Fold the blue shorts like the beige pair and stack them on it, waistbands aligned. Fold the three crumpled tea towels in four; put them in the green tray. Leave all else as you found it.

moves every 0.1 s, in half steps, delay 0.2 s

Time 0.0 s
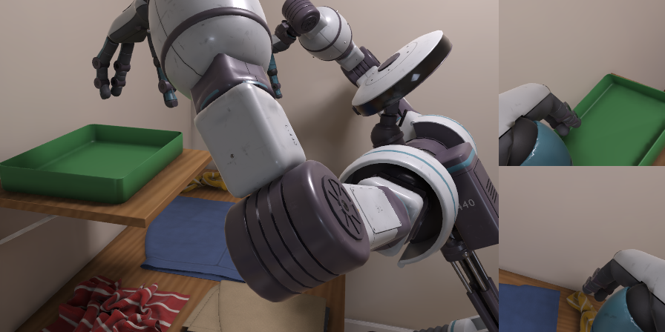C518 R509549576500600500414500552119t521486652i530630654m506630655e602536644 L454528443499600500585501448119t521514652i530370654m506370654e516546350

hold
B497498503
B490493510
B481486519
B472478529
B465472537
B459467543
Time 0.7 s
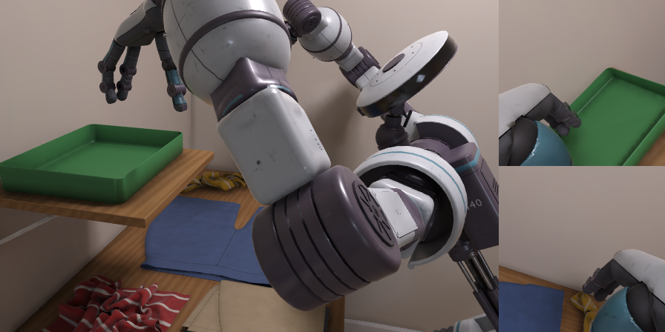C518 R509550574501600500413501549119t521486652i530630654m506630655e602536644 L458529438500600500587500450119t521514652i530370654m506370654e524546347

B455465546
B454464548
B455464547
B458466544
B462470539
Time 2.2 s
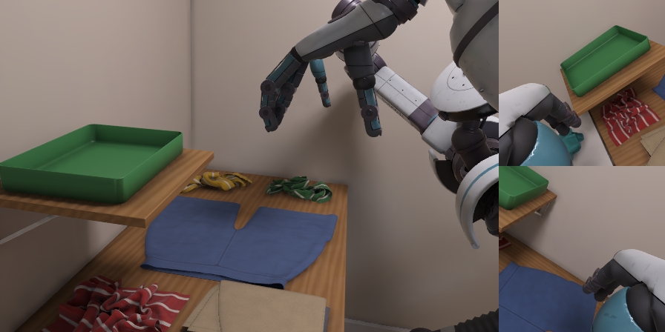C518 R539549548500600500402500521119t521486652i530630654m506630655e605536642 L530528403499600500598500478119t521514652i530370654m506370654e619546336

hold
hold
hold
hold
Re502496502 Le500498498
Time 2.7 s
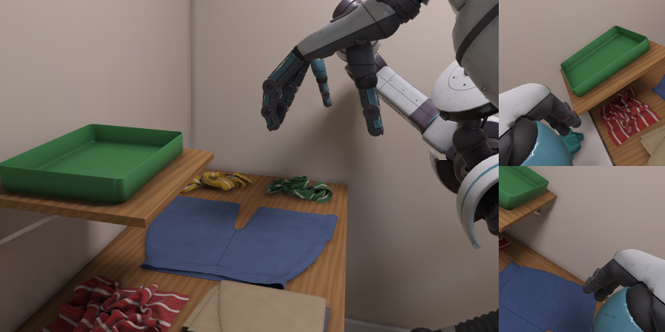C518 R539549548500600500402500521119t521486652i530630654m506630655e606536642 L530528403499600500598501478119t521514652i530370654m506370654e619546336

R500502500e504492503 L500502500e501498496
Re504490503 Le499498496
Re503490505 Le499498496
Re503488505 Le499496494
Re505486505 Le499496494
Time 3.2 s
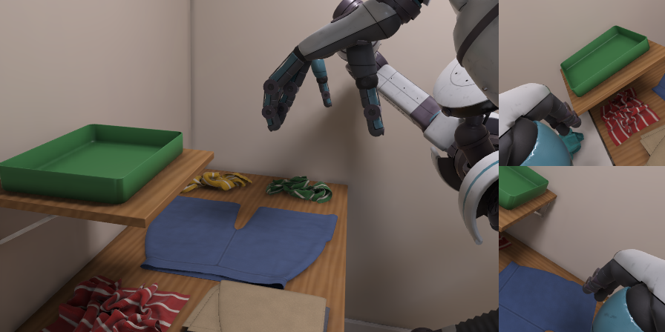C518 R539549548500600500402500521119t521486652i530630654m506630655e606534642 L530528403499600500598501478119t521514652i530370654m506370654e619546335

R498502502e505484505 Le499496494
Re505484505 Le497496493
Re505482505 Le497496493
Re505480505 Le497498493
Re507478505 L500502502e497498493
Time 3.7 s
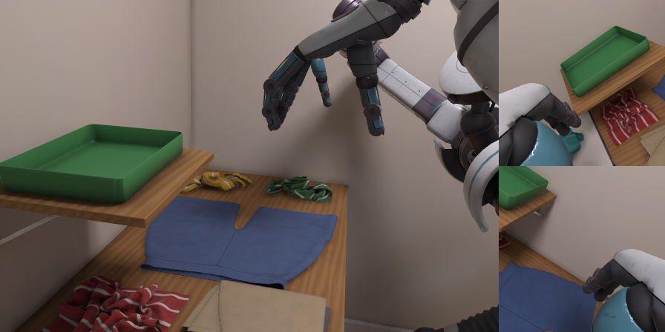C518 R539549548500600500402500521119t521486652i530630654m506630655e607530644 L530528403499600500598501478119t521514652i530370654m506370654e619544333

R500502500e505478505 Le497496493
Re505478505 Le495498493
Re507474505 Le495500495
Re505476505 Le495502495
Re505476505 Le495502495
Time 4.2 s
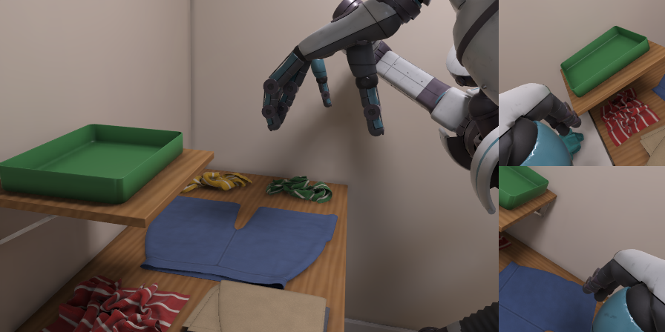C518 R539549548500600500402500521119t521486652i530630654m506630655e609525645 L530528403499600500598501478119t521514652i530370654m506370654e618544332

R498500500e507474505 L500500500e494502497
Re506476503 Le494504499
R500502500e506478503 Le494502499
Re506476503 Le494502499
Re508472503 L500500502e494504501
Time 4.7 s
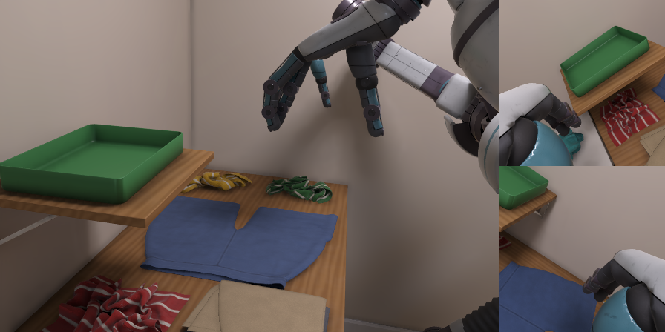C518 R539550548500600500402500521119t521486652i530630654m506630655e611518646 L530528403499600500598501478119t521514652i530370654m506370654e617545331

Re508468501 Le493506503
Re510466502 Le493508503
Re512466502 Le495508505
Re512464500 L502500500e497506506
Re510470500 Le499504506
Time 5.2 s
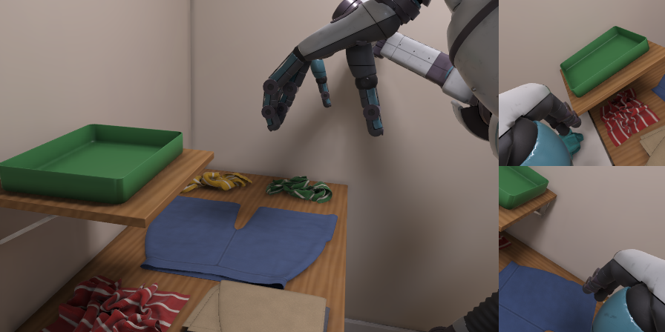C518 R539549548500600500402500521119t521486652i530630654m506630655e613510647 L530529403499600500598501479119t521514652i530370654m506370654e615546331

Re510474500 Le501502506
Re511470498 Le503500507
R498498500e511470496 L500498500e505498507
Re509476497 L500498500e505498505
R500498500e509480497 Le505498505
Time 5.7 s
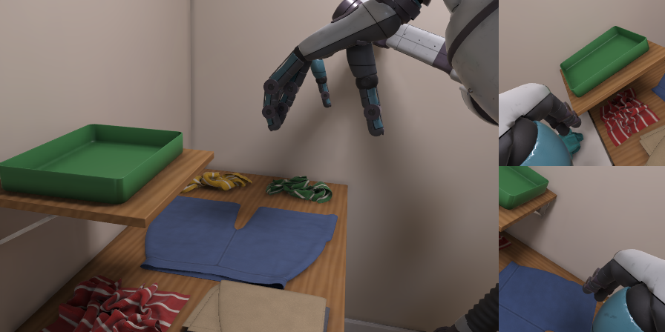C518 R539550548501600500402500521119t521486652i530630654m506630655e616502647 L530529403500600500598500479119t521514652i530370654m506370654e615547333

Re509486497 L502500502500502500500e505500505
R500494502
hold
R502500500e502494498 L500500500e502498500
hold
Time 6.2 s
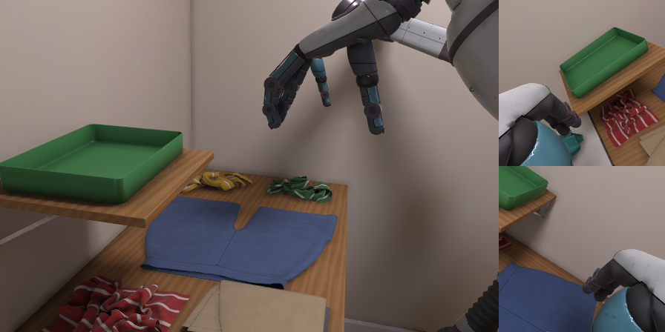C518 R539550548501600500402501521119t521486652i530630654m506630655e618497646 L530528404500600500598500478119t521514652i530370654m506370654e616547334

hold
hold
hold
hold
hold
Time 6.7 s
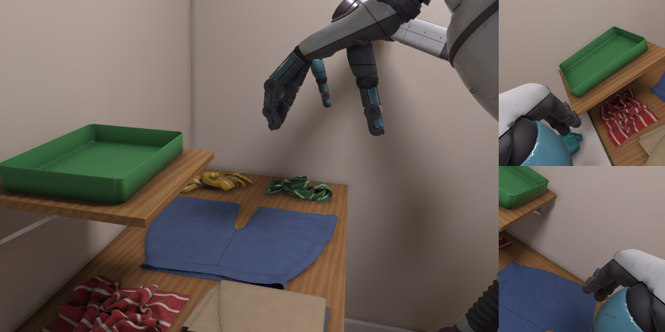C518 R539549548501600500402501521119t521486652i530630654m506630655e618496646 L530528403499600500598500478119t521514652i530370654m506370654e616547334

R500498500
R500500498
hold
R499502496500498500500
R499504494500496500500e494512499
R500506490500496500500e490520498 L500500500
R500508490500496500500e492520501
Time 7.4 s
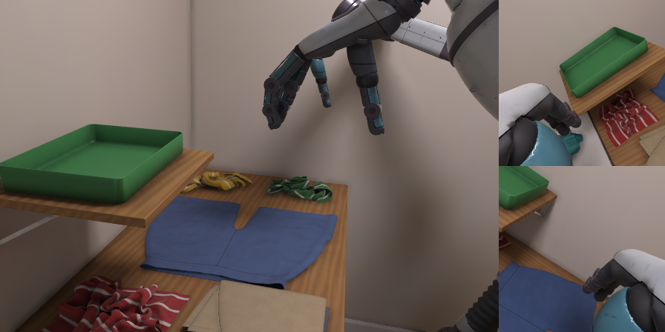C518 R539550547500600500402500521119t521486652i530630654m506630655e618496645 L530528403499600500598501478119t521514652i530370654m506370654e616547334

R500508488500494502500e494516499
R500510488500494502500e492522499
R500510486498494500500e490526498
R500512486498494500500e490532500
R499512484498492500500e488534498
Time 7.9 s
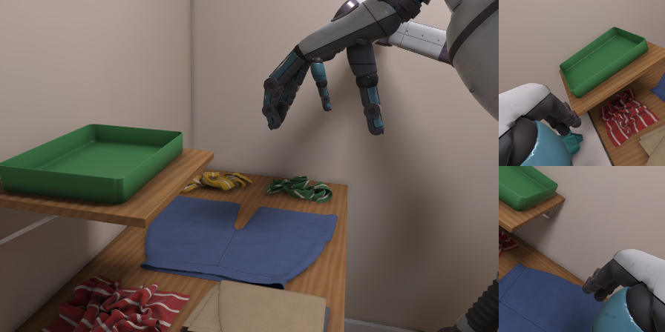C518 R539551545500600500401500516119t521486652i530630654m506630655e616502645 L530528403499600500598501478119t521514652i530370654m506370654e616547334

R499514482498492500500e488534498
R499514482498492502500e490534498
R501516482498490502500e492540499
R501516482498490502500e492544499
R499516482496492501500e492546497
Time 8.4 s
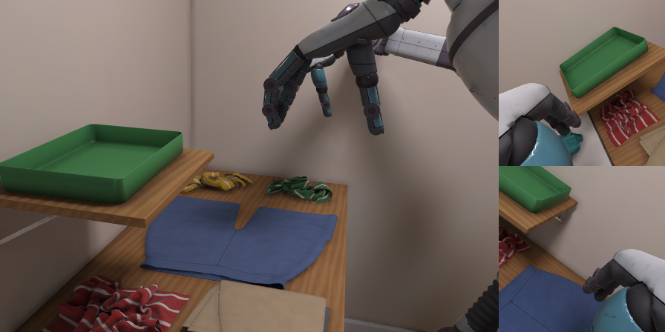C518 R539555540500600498400500509119t521486652i530630654m506630655e613510645 L530528403499600500598501478119t521514652i530370654m506370654e616547334

R501520482496492501500e492550497
R501518482496490501500e493554495
R501518482496490501500e493556495
R501516482495492503500e495556493
R501518484495492503500e497560493
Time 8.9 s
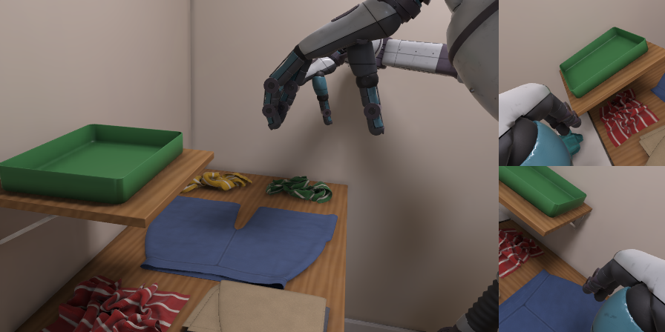C518 R539560535499600495400499501119t521486652i530630654m506630655e610523644 L530528403499600500598500478119t521514652i530370654m506370654e616547334

R503520484495492503500e501562492
R502522486495492503500e503566492
R500518488495492503500e506564491
R500522490496494501500e506568491
R501520492493494503500e510568489
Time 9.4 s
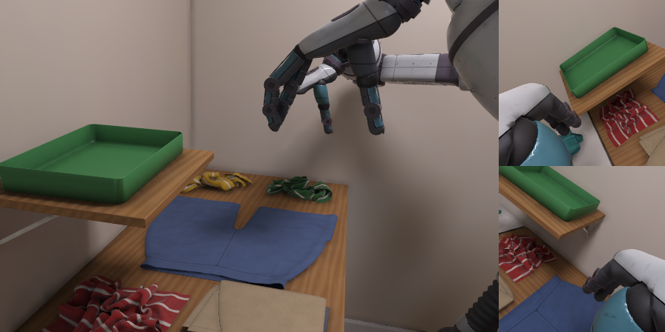C518 R539564530497600491400496493119t521486652i530630654m506630655e610539642 L530528403499600500598501478119t521514652i530370654m506370654e616547334

R501524494493494503500e516572490
R502522498495496503500e518572489
R502520502495498503500e520568487
R501526504495498503500e524572488
R501526506495498503500e527572486
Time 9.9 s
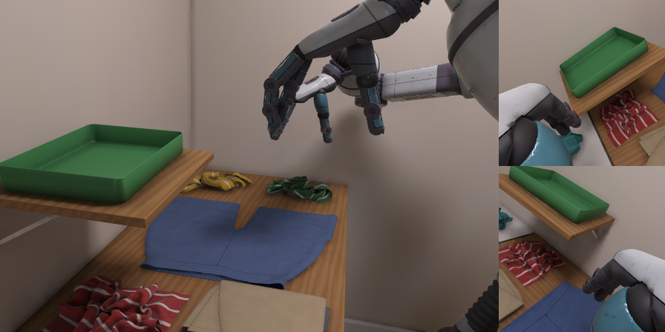C518 R539570528495599486401493488119t521486652i530630654m506630655e613557639 L530528403499600500598501478119t521514652i530370654m506370654e616547334

R503526509495500503500e531570485
R502526512495502503500e535568486
R503528517495502503500e537568484
R505530519497502504500e541568485
R504532523497502504500e543564483
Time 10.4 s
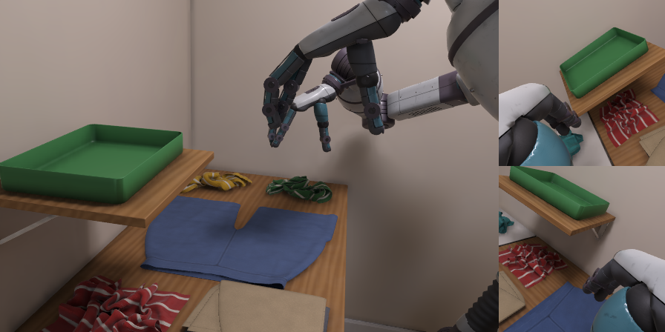C518 R540576530492598481401490488119t521486652i530630654m506630655e621575635 L530528403499600500598501478119t521514652i530370654m506370654e616547334

R504532525498504502500e546560481
R507536530498506500500e548560480
R509534532500506502500e550558480
R510538534502506500500e552556480
R512538537502508500500e554550481
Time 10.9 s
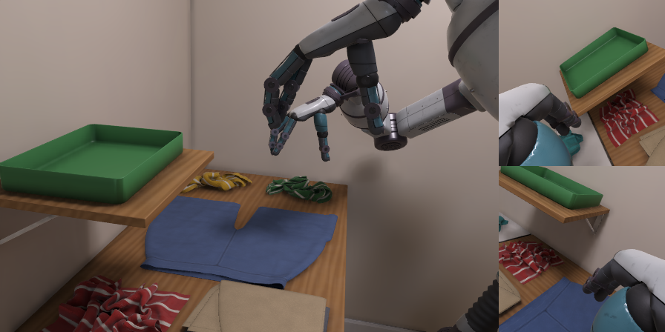C518 R541584536490597478401487491119t521486652i530630654m506630655e633592631 L530528403499600500598501478119t521514652i530370654m506370654e616547334

R514538539502508500500e556546481
R516542539502508500500e558546481
R517540541502508498500e558544479
R519542544502508498500e558538479
R521542544505508497500e558534479
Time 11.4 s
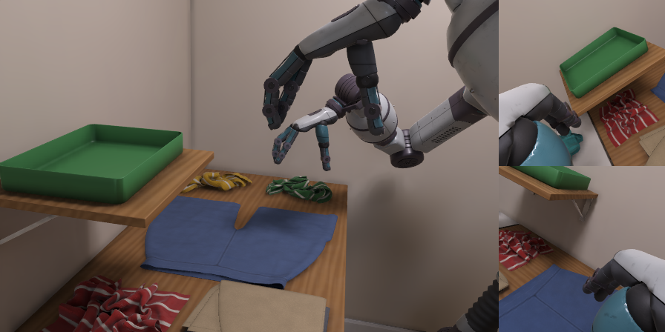C518 R544594546488597480401487497119t521486652i530630654m506630655e648606626 L530528403499600500598501478119t521514652i530370654m506370654e616547334

R523544544505510497500e558532479
R525540545505510497500e558528481
R527544545505508497500e558526481
R527538545507508497500e556522481
R529538543507508495500e554520483
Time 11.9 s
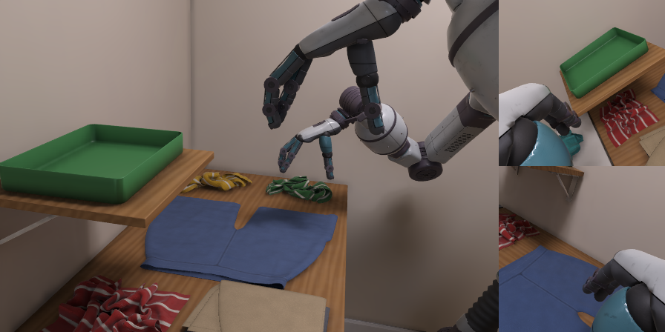C518 R549604557488598483401489504119t521486652i530630654m506630655e664615621 L530528403499600500598501478119t521514652i530370654m506370654e616547334

R531538542507508495500e554516483
R533538542507508495500e553514485
R532534540507508495500e549512484
R532532538507508495500e545510485
R532530536507506495500e543508485
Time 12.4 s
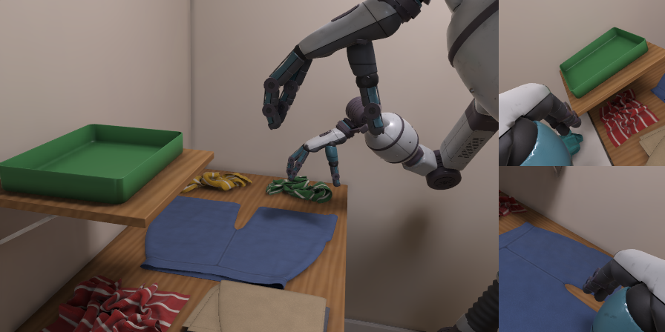C518 R558615570491599489401492512119t521486652i530630654m506630655e679620616 L530528403499600500598501478119t521514652i530370654m506370654e616547334

R531528536507506495500e543506487
R529526533505506495500e538504488
R527524531505506495500e534502490
R528524529505506495500e532502489
R526520525505504495500e530502491
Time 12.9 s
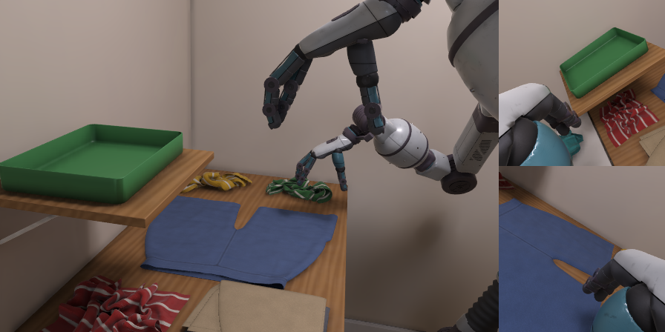C518 R565622579494600494402495517119t521486652i530630654m506630655e691622612 L530528403499600500598501478119t521514652i530370654m506370654e616547334

R523518522505504495500e526502492
R521514520505504497500e521500493
R517512517505502497500e519500495
R516512513503502496500e517500495
R510506512502502498500e513500496
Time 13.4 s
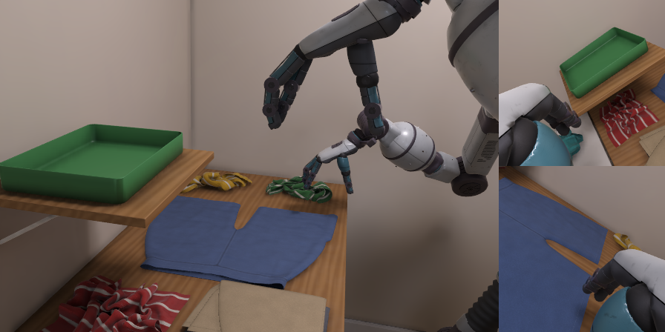C518 R572628587498600498402499521119t521486652i530630654m506630655e699623610 L530528403499600500598501478119t521514652i530370654m506370654e616547334

R509506510502502498500
hold
hold
R500500500
L500502500
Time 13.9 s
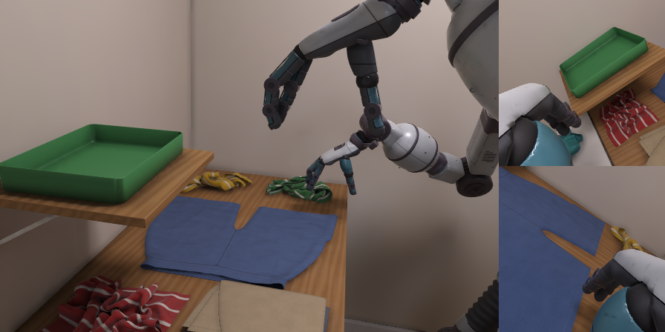C518 R575630590500600500403500523119t521486652i530630654m506630655e702622609 L530528403499600500598501478119t521514652i530370654m506370654e616547334

L496508501
L489520502500498500500
L483534505500496498500e492526509
R500500500 L476550508501496496500e487538514
L471562513503496496500e487546518
L468576519503496496500e488554522
